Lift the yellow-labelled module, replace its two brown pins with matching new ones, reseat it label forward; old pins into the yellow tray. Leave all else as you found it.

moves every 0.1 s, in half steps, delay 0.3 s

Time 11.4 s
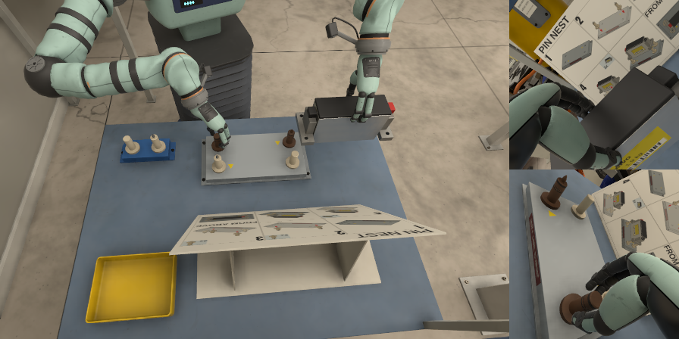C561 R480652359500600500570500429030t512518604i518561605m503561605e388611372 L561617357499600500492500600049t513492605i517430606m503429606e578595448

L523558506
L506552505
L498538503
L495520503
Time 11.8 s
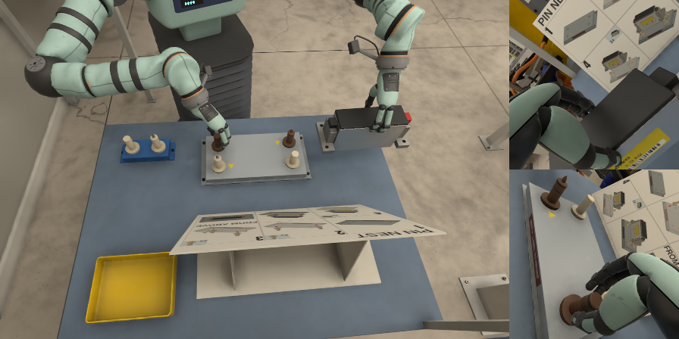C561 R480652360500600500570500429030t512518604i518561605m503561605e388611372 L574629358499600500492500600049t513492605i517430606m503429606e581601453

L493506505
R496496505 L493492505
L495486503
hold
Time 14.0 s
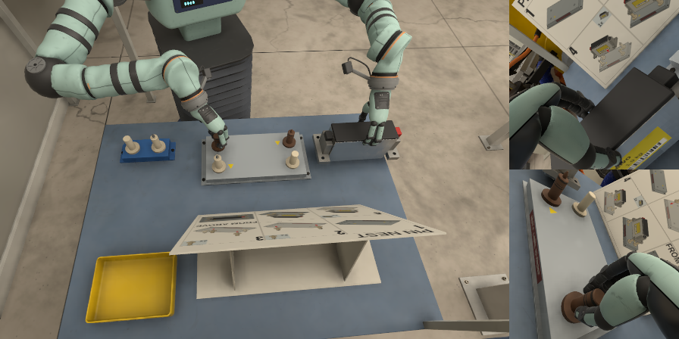C561 R479653359500600500570500429016t512525605i518553606m504553605e388612373 L575640358500600500492500600049t513492605i517430606m503429606e581608454

R498490503
R496482505m500497499
R496470505t500507498
R496450505
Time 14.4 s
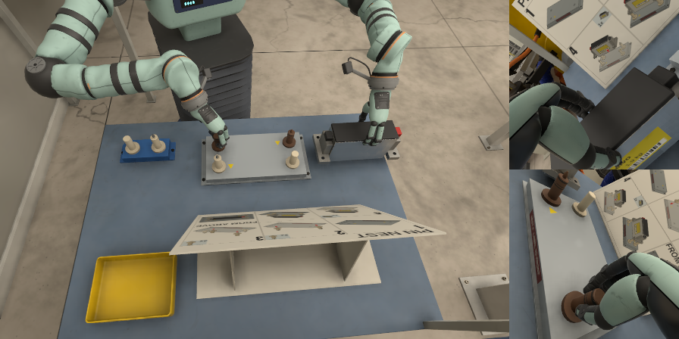C561 R479653359500600500570500429013t513527604i518553605m503552605e388612373 L575640358500600500492500600049t513492605i517430606m503429606e581608454

R496430502
R489414491
R480410477
R464436448
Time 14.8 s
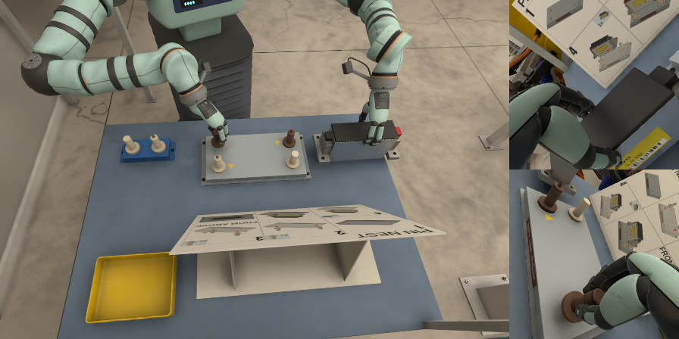C561 R479647359500600500570500429013t513527604i518552605m503552605e388608372 L575640358500600500492500600049t513492605i517430606m503429606e581608454

R450466424 L495482503
R442486413
R440494411498502499500
R442498413
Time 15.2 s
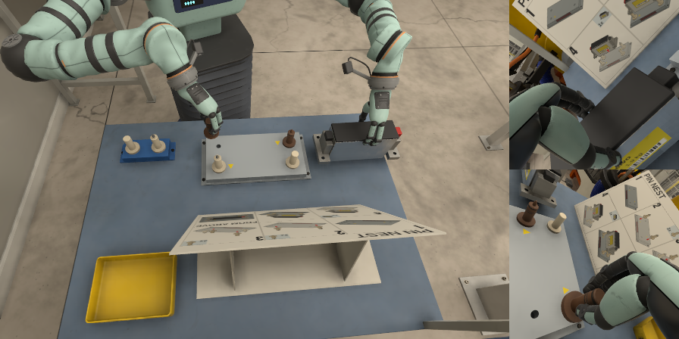C561 R476631353500600500570500429013t513527604i518553605m503552605e385598372 L575640358500600500492500600049t513492605i517430606m503429606e581608454

R443496411
R443498414495502496500
R443500414491504495500
R442506415486508492500
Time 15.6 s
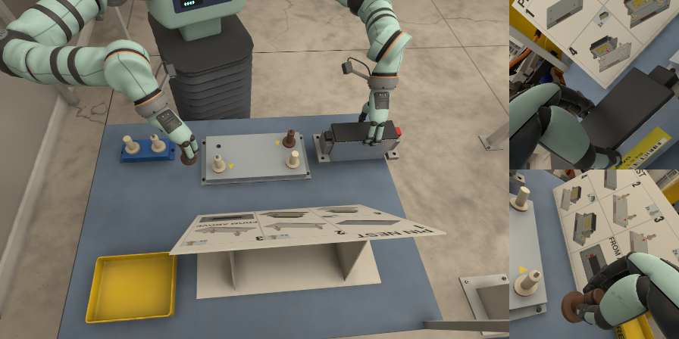C561 R464630332500600501570500429013t513527604i518553605m503552605e378598374 L575640358500600500492500600049t513492605i517430606m503429606e581608454

R444508417482510488500
R443512418478512485500
R446514421477514484500t499506499i499496499m500496499
R446514423474516484500
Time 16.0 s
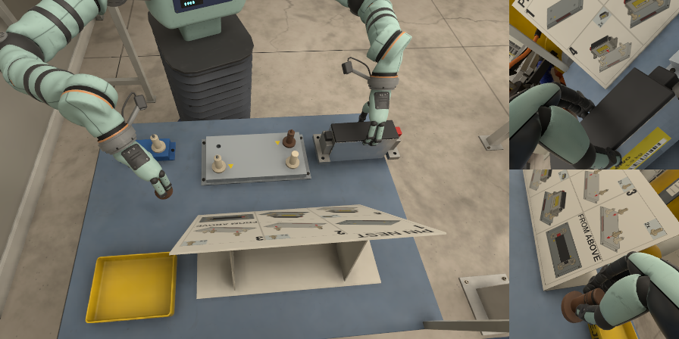C561 R453631311504600496568494427013t513527604i518553605m503552605e376601375 L575640358500600500492500600049t513492605i517430606m503429606e581608454

R448516425473516483500
R449516423474514482500
R450520424475514483500
R458538433477514487500
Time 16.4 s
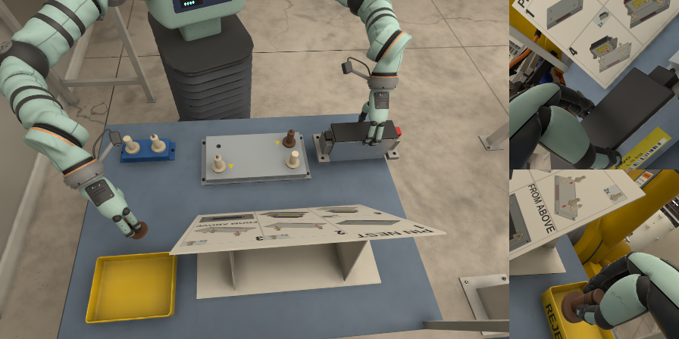C561 R441634292515597479558475423013t512526604i517552605m503552605e375607377 L575640358500600500492500600049t513492605i517430606m503429606e581608454

R467554445480512489500
R481560469
R495558491t500508498
R500544500498502499500
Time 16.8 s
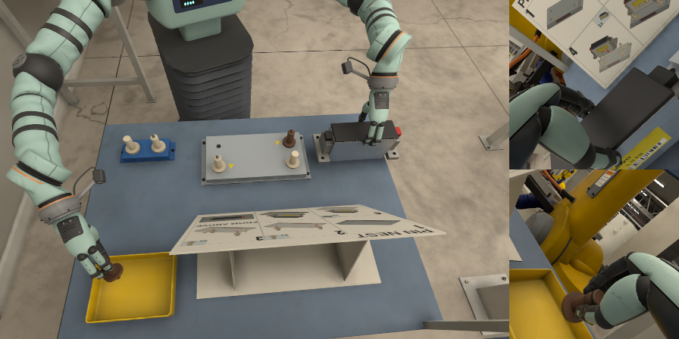C561 R432640273524589462546455424013t512526605i517552605m503551605e381614376 L574640358500600500492500600049t513492605i517430606m503429606e581608454

R500530503
R501512506
hold
hold
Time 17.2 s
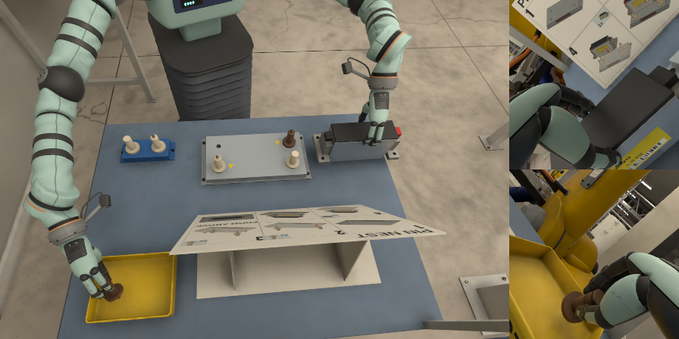C561 R429653268525587457543450424013t512526605i517552605m503551605e389621375 L575640357500600500492500600049t513492605i517430606m503429606e581608454

hold
hold
hold
R498496506t500504499i500498499m500498499
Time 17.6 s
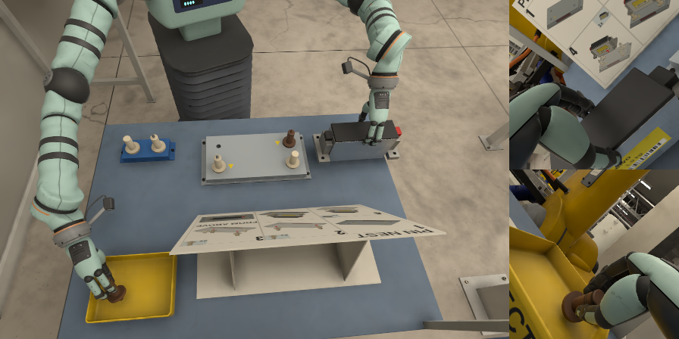C561 R429656267525587457542450424013t512526605i517552605m503551605e391622375 L575640358500600500492500600049t513492605i517430606m503429606e581608454

Rt500499500i500499500m500499500
Ri500501500m500501500
R498494509t500499500i500502500m500502500
R494484513t500498500i500503500m500503500
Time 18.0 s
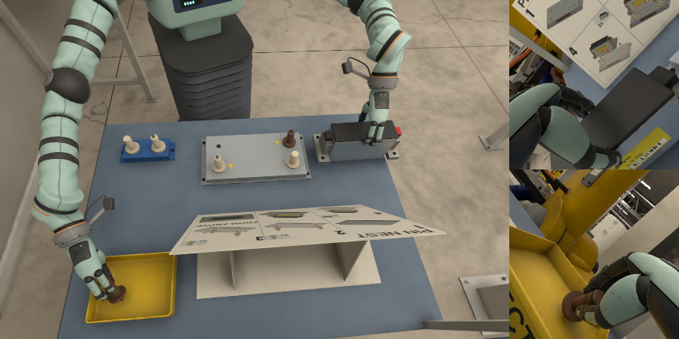C561 R429656267525587457542450424013t512526605i517552605m503551605e391622375 L575640358500600500492500600049t513492605i517430606m503429606e581608454

R489466520t500497500i500504500m500503500
R483444535t500493500i500507500m500508500
R479430552500498500500i500505500
R481438575505496504500
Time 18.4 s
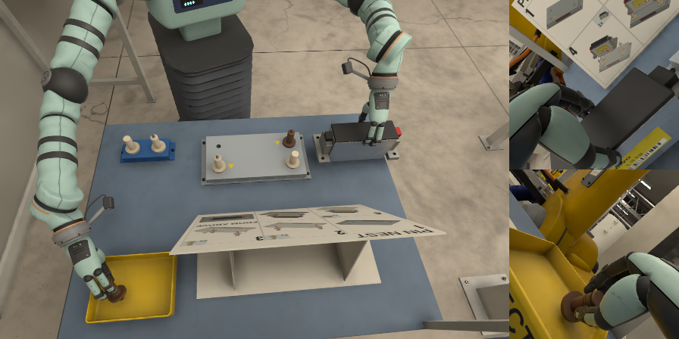C561 R429654268525587457542450424018t512524605i517555605m503554605e390622375 L575640357500600500492500600049t513492605i517430606m503429606e581608454

R488456595511492506500t501499500m501502500e417458536
R491472608515490510500e425456540
R492484612517490511500
R495488612517490511500
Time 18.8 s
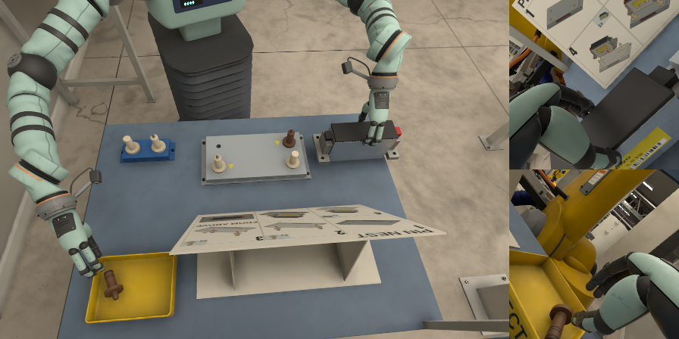C561 R425643280523588459545453424030t512518605i517560605m503561605e373616380 L574640358500600500492500600049t513492605i517430606m503429606e581608454

R495488612518488512500
R495488612520488511500
R495488612520488511500
R495490612518490512500
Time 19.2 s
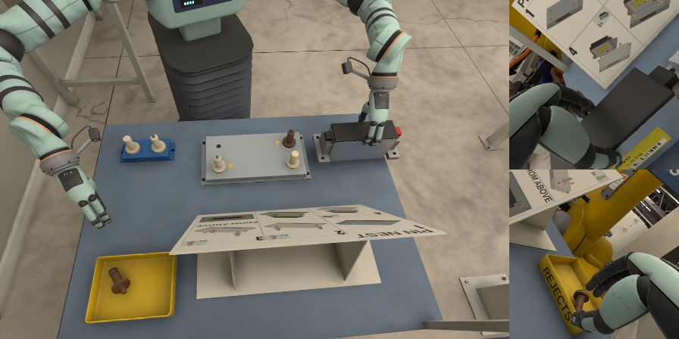C561 R424640304517594470554466423030t513518605i517560605m504561605e356606390 L575640358500600500492500600049t513492605i517430606m503429606e581608454

R495490612518490512500
R494488610518488512500
R494490610517488511500
R493502607518490509500
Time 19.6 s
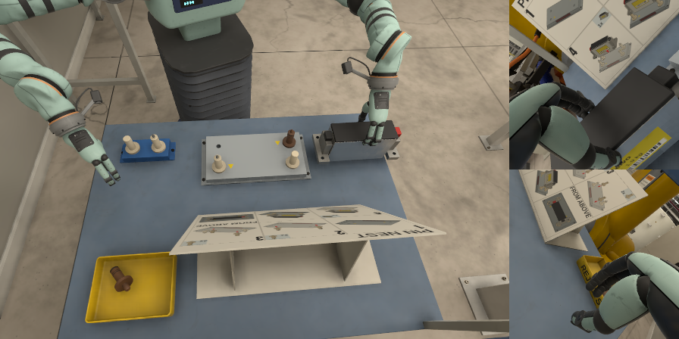C561 R423639328510598484562481424030t513518605i517560605m504561605e348591399 L574640358500600500492500600049t513492605i517430606m503429606e581608454

R494518597518492509500
R496540563511494506500
R496556527
R495552509503498500500
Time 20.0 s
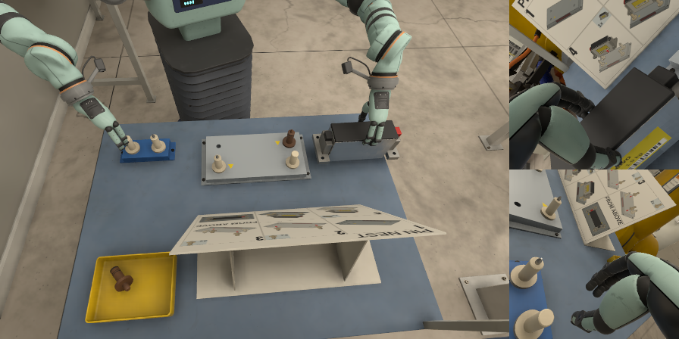C561 R421639351502600496568496427030t513518605i517560605m504561605e346571408 L575640358500600500492500600049t513492605i517430606m503429606e581608454

R496534505
R497516507
hold
hold
